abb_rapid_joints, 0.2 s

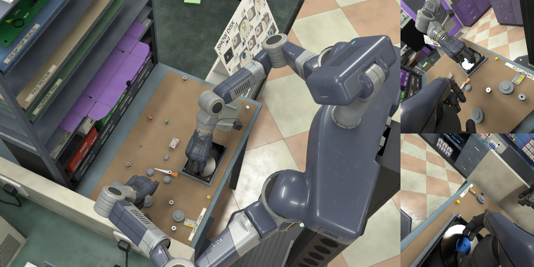R joints 33 57 -99 92 80 -54 -43, 377 20 918, 1 -1 -100, -11 99 -1, 30, tips 16 27 123, 23 74 125, 6 70 124, -10 40 61, -21 39 56. L joints 56 78 -99 72 119 -76 -91, 469 246 985, 0 0 -100, 18 98 0, 21, tips 17 -21 107, 17 -72 108, 6 -44 74, -10 -41 66, -22 -39 59. Torso joints 692. Base. Camera 129 654 2359, 18 -45 -88, -90 -42 3
T_ROB_R: MoveAbsJ [33.2,56.7,-99.1,91.5,79.8,-53.7,-42.6], vmax, fine, tool0;
T_ROB_R: g_MoveTo 29.9;
T_ROB_R: Set_thumb [15.7,27.3,122.9];
T_ROB_R: Set_index [23.3,74.1,125.1];
T_ROB_R: Set_middle [6.3,70.1,124.1];
T_ROB_R: Set_ring [-9.6,40.0,61.2];
T_ROB_R: Set_little [-20.9,39.5,55.7];
T_ROB_L: MoveAbsJ [56.0,77.7,-98.7,72.1,118.6,-75.8,-90.9], vmax, fine, tool0;
T_ROB_L: g_MoveTo 21.1;
T_ROB_L: Set_thumb [17.0,-21.5,106.7];
T_ROB_L: Set_index [16.6,-71.5,108.0];
T_ROB_L: Set_middle [6.2,-43.6,73.9];
T_ROB_L: Set_ring [-9.6,-40.7,66.2];
T_ROB_L: Set_little [-21.5,-39.0,59.4];
Set_torso [692.3];
Set_base [0.0,0.0,0.0];

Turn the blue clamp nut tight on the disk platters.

T_ROB_R: MoveAbsJ [25.5,58.7,-94.5,81.4,93.5,-64.7,-68.2], vmax, fine, tool0;
T_ROB_R: g_MoveTo 32.7;
T_ROB_R: Set_thumb [14.7,22.3,123.9];
T_ROB_R: Set_index [24.3,74.1,125.1];
T_ROB_R: Set_middle [6.3,72.1,125.1];
T_ROB_R: Set_ring [-9.6,41.0,59.2];
T_ROB_R: Set_little [-20.9,40.5,53.7];
T_ROB_L: MoveAbsJ [56.0,77.7,-98.7,72.0,118.7,-75.9,-90.9], vmax, fine, tool0;
T_ROB_L: g_MoveTo 21.3;
T_ROB_L: Set_thumb [17.0,-22.0,106.7];
T_ROB_L: Set_index [16.2,-71.5,108.0];
T_ROB_L: Set_middle [6.2,-43.7,73.8];
T_ROB_L: Set_little [-21.4,-39.0,59.4];
Set_base [0.0,0.1,0.0];
